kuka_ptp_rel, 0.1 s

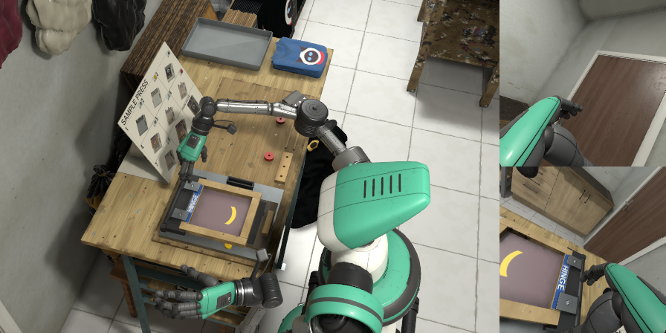R joints 107 48 -90 69 122 -76 -54, 596 -225 140, 0 -2 -100, 28 96 -2, 82, tips 15 -2 125, 24 93 125, 6 96 125, -10 40 65, -21 39 59. L joints 57 14 8 144 -11 -93 67, 450 326 457, 99 -12 -9, -15 -89 -44, 96, tips 15 12 123, 21 -106 124, 4 -106 125, -13 -107 122, -28 -104 102. Torso joints 221. Base. Camera 166 878 1640, 14 -61 -78, -96 -26 4

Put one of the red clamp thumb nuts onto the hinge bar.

R: PTP_REL {A1 0.50, A2 2.65, A3 -0.45, A4 3.71, A5 -1.90, A6 2.17, A7 4.94}
R: GRIP(62.4)
R: SET_thumb({thumb_x 0.0, thumb_y 3.5, thumb_z -0.2})
R: SET_index({index_x 0.0, index_y -4.8, index_z -0.2})
R: SET_middle({middle_x 0.0, middle_y -4.0, middle_z -0.3})
